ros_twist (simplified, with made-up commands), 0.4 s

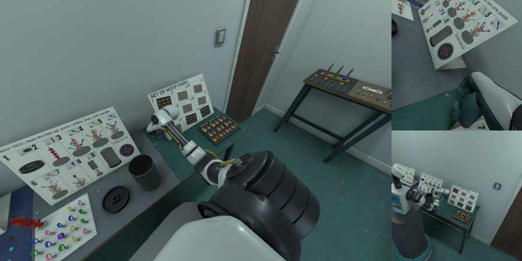R 544 -279 61, 0 -1 -100, 84 54 0, 8, tips 17 31 107, 18 63 108, 7 44 74, -10 40 66, -21 39 59. Base. Head -48 47. Camera 48 -64 664, 45 -51 -74, -75 -66 0

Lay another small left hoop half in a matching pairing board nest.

twist: {linear: {x: 0.025, y: 0.029, z: -0.062}, angular: {x: 0.03, y: 0.02, z: -0.36}}
gripper: {position: 0.008}
thumb: {thumb_x: 0.000, thumb_y: 0.000, thumb_z: 0.000}
index: {index_x: 0.000, index_y: 0.000, index_z: 0.000}
middle: {middle_x: 0.000, middle_y: 0.000, middle_z: 0.000}
ring: {ring_x: 0.000, ring_y: 0.000, ring_z: 0.000}
little: {little_x: 0.000, little_y: 0.000, little_z: 0.000}
cmd_vel: {linear: {x: 0.000, y: 0.000}, angular: {z: 0.000}}
head: {pan: 0.00, tilt: 0.00}
